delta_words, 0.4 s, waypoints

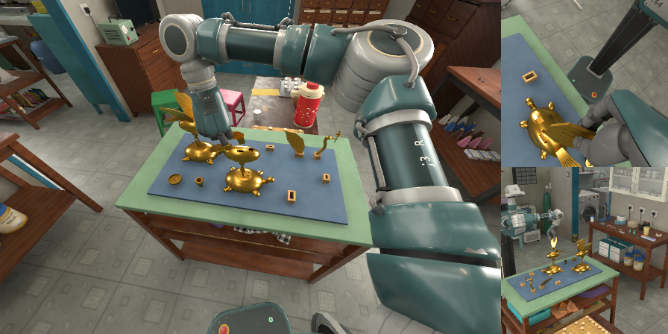R -64 312 385, 6 91 41, 25 38 -89, 0, tips 16 40 123, 23 53 126, 6 52 125, -10 43 56, -22 41 51. Base. Camera 584, 0 76 65, 100 0 0

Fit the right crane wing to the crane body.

R left 2 up 4 near 2 tipnear 1 cw 8 tipleft 6t498528486i497483493m498486492r500500499l501499500 B499500500
